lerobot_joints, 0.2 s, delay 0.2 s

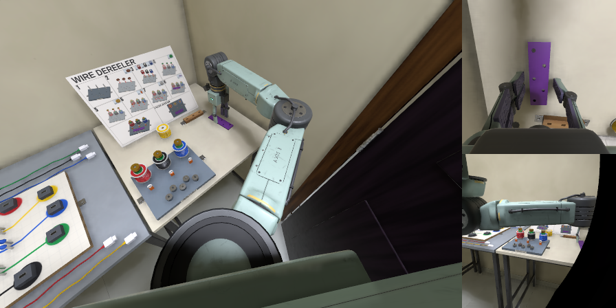R joints 42 92 -88 73 -89 92 -10, 843 -61 817, 0 0 -100, -65 76 0, 54. Torso joints 618. Base. Head -10 54. Camera 228 -12 1338, 58 -10 -81, -17 -99 0
{"j1.pos": 42.1, "j2.pos": 91.8, "j3.pos": -88.3, "j4.pos": 72.9, "j5.pos": -88.6, "j6.pos": 92.2, "j7.pos": -9.8, "grip.pos": 45, "t1.pos": 617.5, "forward.pos": 0.0, "left.pos": 0.0, "turn_left.pos": 0.0, "pan.pos": -9.5, "tilt.pos": 53.7}

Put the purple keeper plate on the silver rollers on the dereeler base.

{"j1.pos": 42.2, "j2.pos": 90.5, "j3.pos": -89.4, "j4.pos": 73.1, "j5.pos": -89.5, "j6.pos": 90.8, "j7.pos": -9.7, "grip.pos": 25, "t1.pos": 617.6, "forward.pos": 0.0, "left.pos": 0.0, "turn_left.pos": 0.0, "pan.pos": -9.5, "tilt.pos": 53.7}
